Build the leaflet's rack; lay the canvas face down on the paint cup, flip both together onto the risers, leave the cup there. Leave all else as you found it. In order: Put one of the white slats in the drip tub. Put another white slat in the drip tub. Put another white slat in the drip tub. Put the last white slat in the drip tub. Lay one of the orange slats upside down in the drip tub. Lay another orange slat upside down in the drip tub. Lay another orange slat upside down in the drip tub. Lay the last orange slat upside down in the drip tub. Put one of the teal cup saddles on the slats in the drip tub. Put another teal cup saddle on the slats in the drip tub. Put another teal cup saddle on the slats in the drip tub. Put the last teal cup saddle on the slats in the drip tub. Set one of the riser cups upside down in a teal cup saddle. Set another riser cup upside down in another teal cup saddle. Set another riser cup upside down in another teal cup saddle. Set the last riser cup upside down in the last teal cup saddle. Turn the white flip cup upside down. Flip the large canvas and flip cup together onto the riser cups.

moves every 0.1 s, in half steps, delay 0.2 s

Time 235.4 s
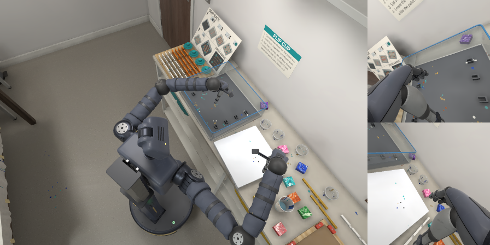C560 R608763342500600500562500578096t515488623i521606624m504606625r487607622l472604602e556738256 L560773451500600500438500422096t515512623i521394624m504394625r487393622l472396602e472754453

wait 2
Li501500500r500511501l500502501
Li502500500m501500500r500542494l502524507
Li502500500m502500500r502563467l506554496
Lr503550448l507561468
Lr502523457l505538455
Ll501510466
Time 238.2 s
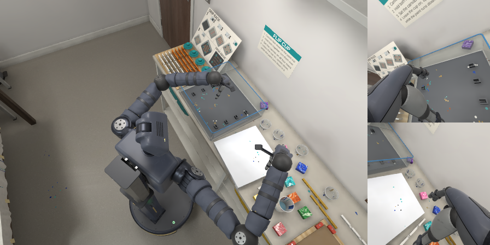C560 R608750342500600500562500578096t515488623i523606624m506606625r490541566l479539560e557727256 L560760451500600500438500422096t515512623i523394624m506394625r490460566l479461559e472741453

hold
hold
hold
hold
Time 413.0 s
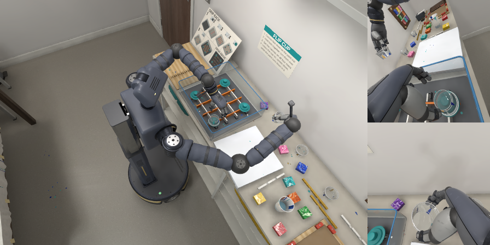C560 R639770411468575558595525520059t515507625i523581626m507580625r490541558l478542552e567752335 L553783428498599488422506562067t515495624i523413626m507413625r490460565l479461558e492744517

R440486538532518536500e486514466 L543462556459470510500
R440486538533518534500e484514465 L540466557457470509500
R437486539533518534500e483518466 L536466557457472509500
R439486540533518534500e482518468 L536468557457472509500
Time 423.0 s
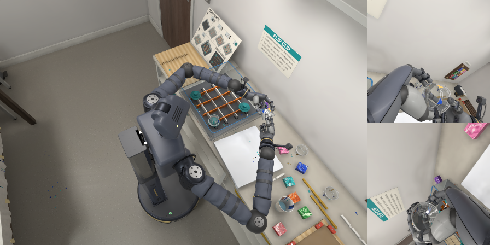C560 R616754401494467594550580532058t515507625i524581626m507580626r490542557l478542552e579761274 L614752409530519407405495469055t515492624i523422626m506423625r490459566l478461559e509756488

Li500506500m500505500
Lt500498500i500501500m500501500
Lt500492500i500502499m500501499r500500499l500499499
Lt500490500m500502499r500500497l501500497
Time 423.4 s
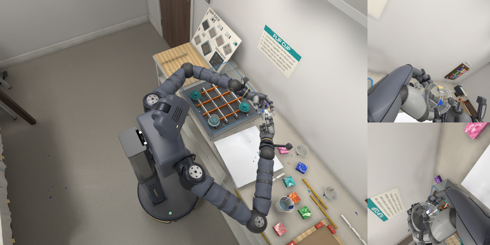C560 R615754401494467594550580532058t515507625i524581626m507580626r490542557l478542552e579761274 L614752409530519407405495468051t515493624i524426626m506427626r490459566l478461559e509756488

Li500504499m500504499l501499497
Li500505500r500500497
Rt500505500i500498499m499497499 Lr500500497l501499498
Rt500502500i500499500m500499500 Ll500500498
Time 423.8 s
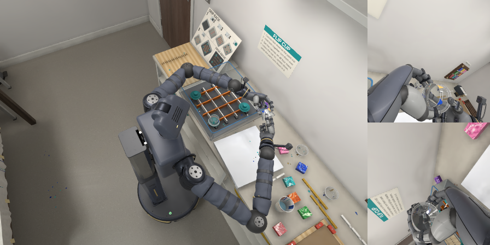C560 R616754401494467594550580532058t515507625i524581626m507580626r490542557l478542552e579761274 L614752409530519407405495469049t515491625i524426625m507427625r490459563l479461556e509756488

R499500497t500499500i500501500m500501500 Lt501492499r500500497l500500498
R500500496t500498500i500502500m500502500
Rt500497500i500504500m500503500 Li499504499r500499498l500499498
R501502498t500496500i500505500m500504500
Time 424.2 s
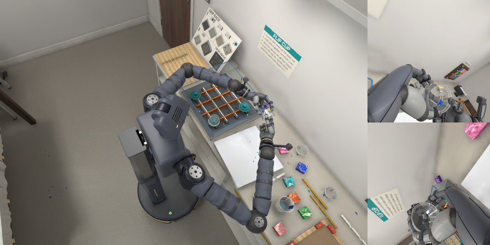C560 R615754400494467594550580532061t514506624i524582626m506581626r490542557l478542552e579761273 L614752409530519407405495469049t515490624i524426626m507427625r490459560l479460554e509756488

R500502496t500490500i500512500m500514500r500499504l500499502
R501502491t500494500l501497503 Lt501492500r500499499
R503502483t501498500l501498504
R511508469497500498500m500502499r500500502l501498503
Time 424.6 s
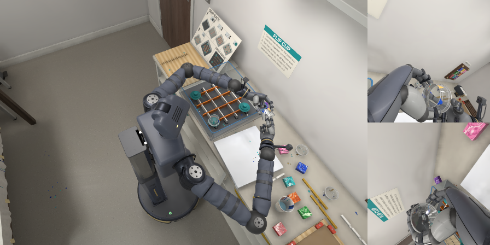C560 R616755399494467594550580532078t514498625i524591626m506591626r490541559l478541553e578761273 L614752409530519407405495469049t515491624i524426625m507427625r490459558l478459552e509756488

R522512455490502497500r500500502l500500502 L500500500502500501500
R537514443480504490500r500500502l500500502 L499502506508500502500
R550516437471504487500r500500502l500500502 L495506516515500502500e494478506
R561518434463506485500r500500502 L493510531525502506500
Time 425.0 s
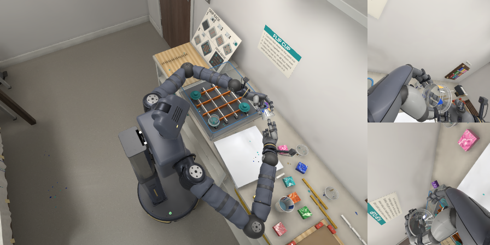C560 R619757392494472596552581527082t515498625i524595626m506595625r490541562l479539557e575760269 L614752410530521407405495469049t515491624i524426625m507427625r490458558l478459552e509756488

R570518435457508481500r500500502l500500502 L492514544534504509500
R572518434454508479500e503478502 L491518553542504511500
R572518434455508482500r500499501 L490520555547504512500
R571518433456508480500r500499501 L489520557549504511500
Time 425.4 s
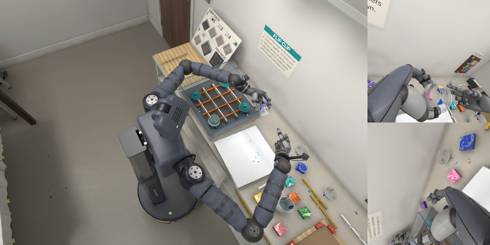C560 R634762377497502600564577500082t515498625i524595626m506595625r490541565l478539559e572758265 L612756418527542413405497469049t515491624i524426625m507427625r490458558l478459552e507751489

R570520435456508480500 L489522557551506512500
R571520436456508480500 L489522557551506512500
R572520438455508482500 L490524555549504511500
R570520437454508479500 L490524555549504511500e502464492
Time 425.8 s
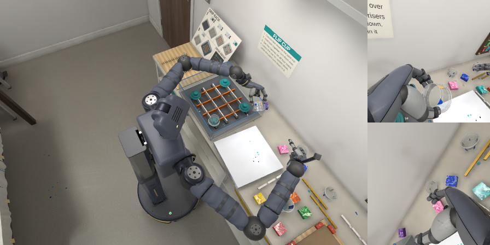C560 R650768362505535593573562473082t515498625i524595626m506595625r490540566l478539560e574755267 L610762431518573434404499472049t515491624i524426625m507427625r490458558l478459552e505743490

R570520437454510479500 L490524555548504513500e504460489
R569520439456510480500 L490524552548504513500
R571522440456508480500e519490523 L491526550549504511500
R571524440456508480500e518490525 L493532547545504511500
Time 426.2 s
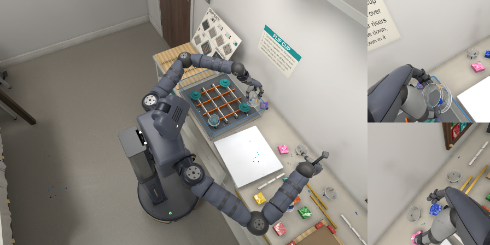C560 R666773347518563575578537450082t515498625i524595626m506595625r490540566l478539560e578753271 L607768444509593465403500475049t515491624i524426625m507427625r490458558l478459552e505736488

R570524442459508480500 L492538540537504508500
R567532442464506483500 L495550527526502507500
R566538444469506486500 L497560517514500504500
R565544446475506487500 L499564506506500501500
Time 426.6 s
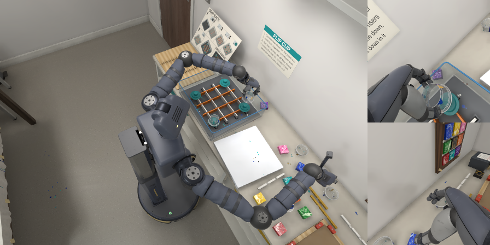C560 R682779332531580551579508439082t515498625i524595626m506595625r490540566l478539560e581752277 L605776455501600495402500478049t515491624i524426625m507427625r490458558l478459552e507732486

R561548448481504489500 L499558502
R552552456486502492500 L500542500
R539552465490502494500 L498526499
R525550478493502496500 L498512499
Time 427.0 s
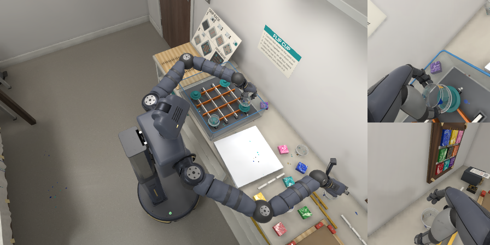C560 R696789319539585535577491436082t515498625i524595626m506595625r490540566l478539560e585755283 L605789457500600500402500478049t515491624i524426625m507427625r490458558l478459552e508737487

R512546491e503514514
R504534498499500497500e506506506
R502520501 Le498494499
R500508500
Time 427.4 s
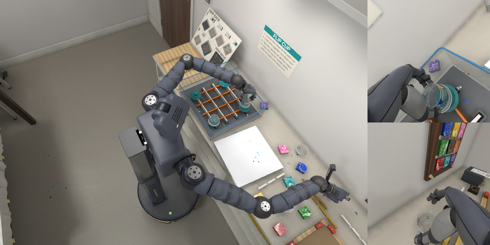C560 R701800315541586531576487436082t515498625i524595626m506595625r490540566l478539560e587759288 L605792457500600500402500478049t515491624i524426625m507427625r490458558l478459552e508738487

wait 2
L500500500
hold
R501502498 L501504498
R500504496 L502508497
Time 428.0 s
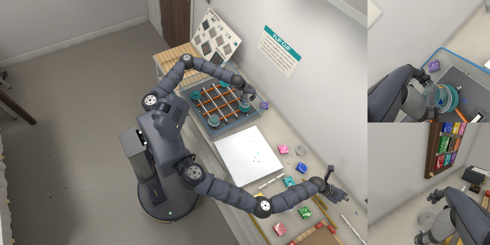C560 R702802315541586531576486436082t515498625i524595626m506595625r490540566l478539560e587759288 L605792457500600500402500478049t515491624i524426625m507427625r490458558l478459552e508738487

R501506491 L503514495503500499500
R503508488 L503518495
R503512488 L501522494
R503514490 L503524495
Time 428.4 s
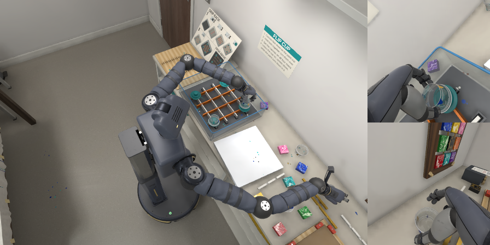C560 R702803313541586531576486436082t515498625i524595626m506595625r490540566l478539560e587759288 L605794456500600501402501478049t515491624i524426625m507427625r490458558l478459552e508738487

R501516494 L502520497
R499520497500502500500 L500516500
R498522499 L500512500
R500522500t500503500i500497500m500496500 L500506500
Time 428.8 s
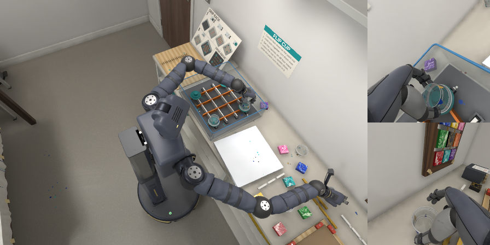C560 R702806311541586531576486436082t515498625i524595626m506595625r490540566l478539560e587761288 L606799455500600501402501478049t515491624i524426625m507427625r490458558l478459552e510741486

R500516500t500504500i500496500m500495500 L500502500
R500510500i500496500m500495500
R499506502t500504500i500496500m500495500
R499502502t500504500i500496500m500495500
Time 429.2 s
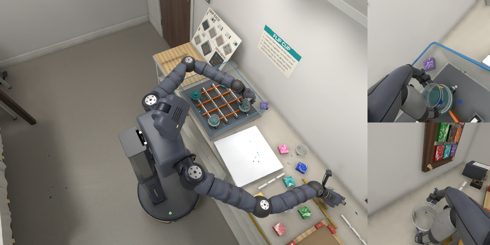C560 R702811311542586530575486436075t515502625i524592626m506591625r490540566l478539560e587763289 L606800455500600501402501478049t515491624i524426625m507427625r490458558l478459552e510742486

Ri500496500m500495500
Rt499503500i500496500m500495500
Rt499504500i500496500m500495500
Ri500496500m500495500 Lt499492500
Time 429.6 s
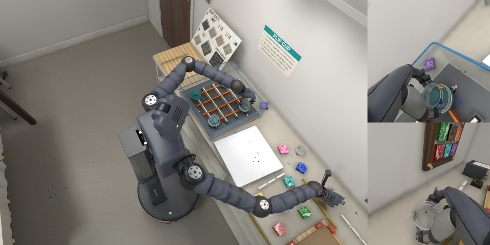C560 R702811312542586530575486436066t515506625i524587626m506585625r490540566l478539560e587763289 L606800455500600501402501478049t515491624i524426625m507427625r490458558l478459552e510742486

Rt500503500i500496500m500495500
Rt500499500i500501500m500495500
Rt501503500i500499500m500499500r500500499
Rt501508500i500498500m500499500r500500497l501500498
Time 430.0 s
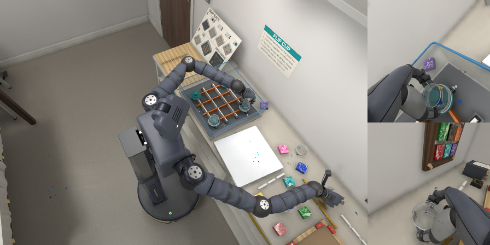C560 R702811312542586530575486436059t515507625i524583626m506580625r490540566l478539560e587763289 L606800455500600501402501478049t514491624i524426625m507427625r490458558l478459552e510742486

hold
Rt500508499i500496499m500497499r500500497l501501497 Lt502492500
R500498500i500496500m500496499r500500497 Lt501494500i500503500
R500494500m500495499r500500497l501500497 Lt500498500i500501500m500501500
